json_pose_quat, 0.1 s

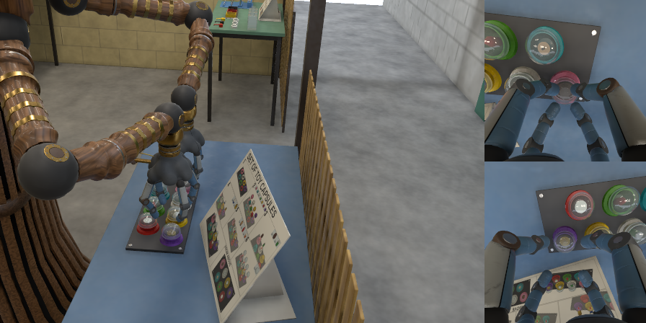R 474 -227 123, 0 0 -100, 80 60 0, 80, tips 0 -50 179, 50 0 179, 0 50 179, -49 0 179. L 480 42 72, 0 1 -100, -76 65 0, 33, tips 0 26 178, 27 0 178, 0 -27 178, -27 0 178. Base. Camera 668 -1421 950, 0 87 -49, 100 2 5
{"right": {"position": [0.474, -0.227, 0.123], "rotation": [0.001, 0.448, 0.894, -0.001], "gripper": 0.080, "thumb": [0.000, -0.050, 0.179], "index": [0.050, 0.000, 0.179], "middle": [0.000, 0.050, 0.179], "ring": [-0.049, 0.000, 0.179]}, "left": {"position": [0.480, 0.042, 0.072], "rotation": [0.001, -0.416, 0.909, 0.002], "gripper": 0.033, "thumb": [0.000, 0.026, 0.178], "index": [0.027, 0.000, 0.178], "middle": [0.000, -0.027, 0.178], "ring": [-0.027, 0.000, 0.178]}, "base": [0.000, 0.000, 0.000]}

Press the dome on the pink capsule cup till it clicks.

{"right": {"thumb": [0.000, -0.049, 0.179], "ring": [-0.050, 0.000, 0.179]}, "left": {"position": [0.480, 0.042, 0.063], "gripper": 0.030, "thumb": [0.000, 0.024, 0.178], "index": [0.024, 0.000, 0.177], "middle": [0.000, -0.024, 0.177], "ring": [-0.024, 0.000, 0.177]}}
